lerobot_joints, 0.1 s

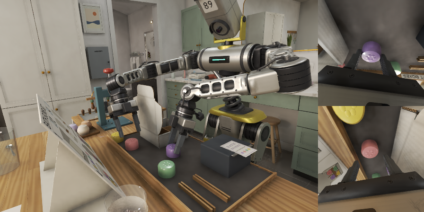R joints 81 15 -85 50 101 -76 -63, 580 -59 82, -3 37 -93, -100 -8 1, 68. L joints 82 35 -99 105 60 -67 62, 482 97 42, 36 -10 -93, 27 96 0, 53. Torso joints 444. Base. Camera 862 592 363, -53 -81 -25, -82 56 -6
{"right_j1.pos": 81.2, "right_j2.pos": 15.4, "right_j3.pos": -84.9, "right_j4.pos": 50.0, "right_j5.pos": 101.3, "right_j6.pos": -76.4, "right_j7.pos": -62.9, "right_grip.pos": 62, "left_j1.pos": 81.6, "left_j2.pos": 35.4, "left_j3.pos": -99.2, "left_j4.pos": 105.4, "left_j5.pos": 60.0, "left_j6.pos": -67.1, "left_j7.pos": 62.1, "left_grip.pos": 48, "t1.pos": 444.5, "forward.pos": 0.0, "left.pos": 0.0, "turn_left.pos": 0.0}

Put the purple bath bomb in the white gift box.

{"right_j1.pos": 81.2, "right_j2.pos": 15.4, "right_j3.pos": -84.9, "right_j4.pos": 50.0, "right_j5.pos": 101.3, "right_j6.pos": -76.4, "right_j7.pos": -62.9, "right_grip.pos": 62, "left_j1.pos": 81.8, "left_j2.pos": 35.5, "left_j3.pos": -99.0, "left_j4.pos": 105.6, "left_j5.pos": 60.3, "left_j6.pos": -67.3, "left_j7.pos": 62.0, "left_grip.pos": 43, "t1.pos": 444.5, "forward.pos": 0.0, "left.pos": 0.0, "turn_left.pos": 0.0}
